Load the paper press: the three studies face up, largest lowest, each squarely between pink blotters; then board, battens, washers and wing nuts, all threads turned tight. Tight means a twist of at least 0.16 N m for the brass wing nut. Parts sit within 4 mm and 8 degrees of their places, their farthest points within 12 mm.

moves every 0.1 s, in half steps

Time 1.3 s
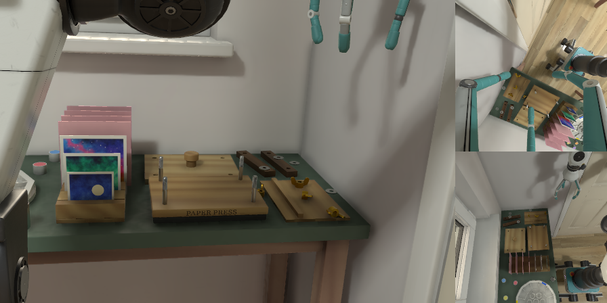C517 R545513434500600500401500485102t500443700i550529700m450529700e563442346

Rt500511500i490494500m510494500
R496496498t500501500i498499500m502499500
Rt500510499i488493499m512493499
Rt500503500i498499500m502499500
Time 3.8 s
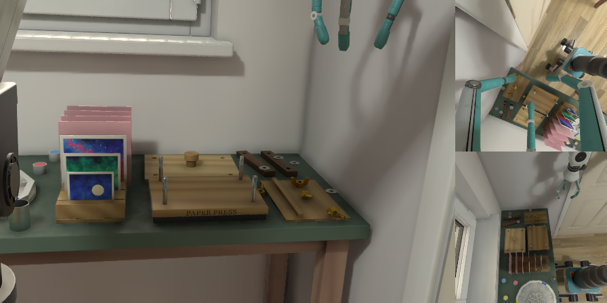C517 R544513433500600500401500485076t500456699i538522699m462522699e571422350

Re513464513
Re513464513
Re511462515
Re511462515
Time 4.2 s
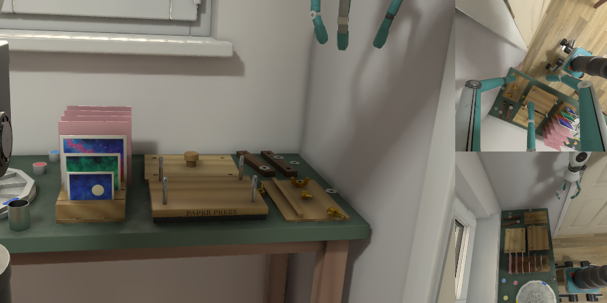C517 R544513432500600500401500485076t500456699i538522699m462522699e573415352

Re511462517
Re511462517
Re511462519
Re509466517
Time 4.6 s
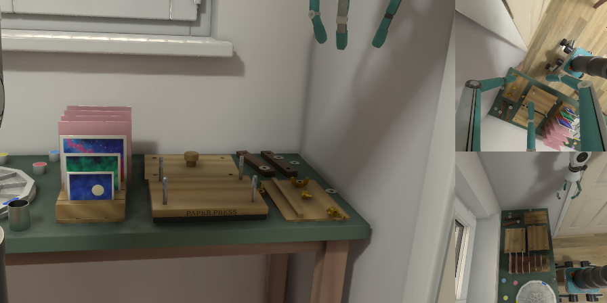C517 R543513432500600500401500485075t500456699i538522699m462522699e575409355

Re507470515
R511502511e507476515
Re505478512
Re505480510
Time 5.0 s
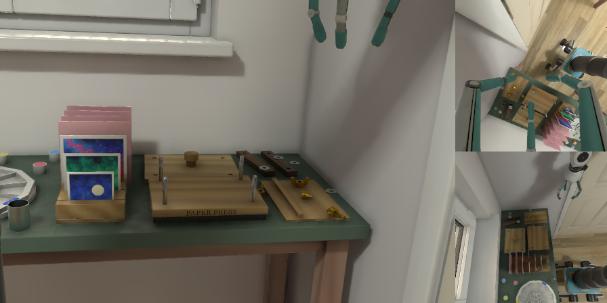C517 R543512432500600500401500485075t500456699i538522699m462522699e576405358

R508506507498500502500
hold
R508506507
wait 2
R504506506
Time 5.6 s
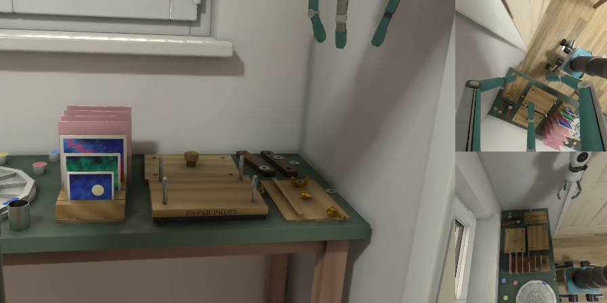C517 R543512432500600500401500485075t500456699i538522699m462522699e576405358

R498506504
R492504501
R490504501
R508504507
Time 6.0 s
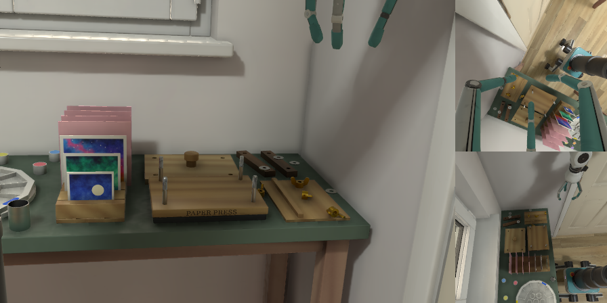C517 R541513431500600500401500485075t500456699i538522699m462522699e576405358

B500500499
R515504513 B501502497
R511504511500498500500 B503504495
R511502509500496500500 B505505493
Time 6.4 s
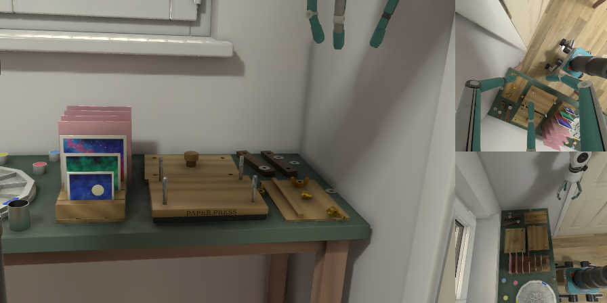C517 R542513431500600499401500485075t500456699i538522699m462522699e576405357

R509502509 B506506490
R509502509500494500500 B507508488
R509500509500494500500 B508510487
R507500509500492500500 B509511485
